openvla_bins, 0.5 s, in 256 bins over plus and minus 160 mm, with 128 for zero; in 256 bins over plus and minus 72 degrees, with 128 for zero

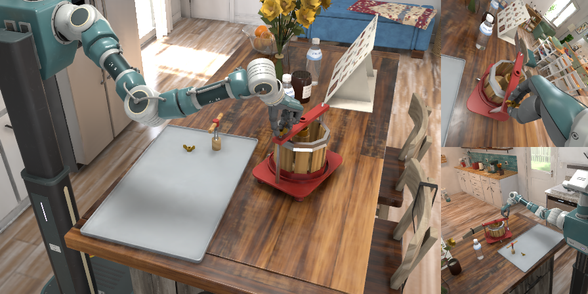R 169 -49 1277, 0 84 54, 75 -36 55, 8, tips 14 33 124, 23 55 125, 5 56 125, -10 42 56, -22 42 51. Base. Camera 904, -2 -83 -56

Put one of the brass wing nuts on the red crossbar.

128 132 130 128 128 128 0 128 128 128 128 128 128 128 128 128 128 128 128 128 128 128 128 128 128
